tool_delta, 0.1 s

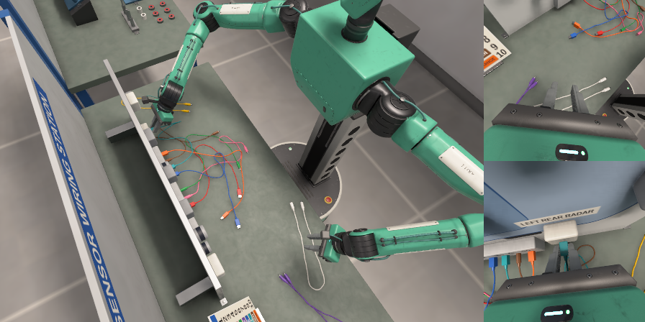R -352 1100 759, -50 82 -29, -50 0 87, 16. L 270 1033 246, -54 82 21, 37 0 93, 28. Base. Camera 1216, 3 88 48, 100 -3 0

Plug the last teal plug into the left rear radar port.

R500499501500501500484 L500501499500500500500
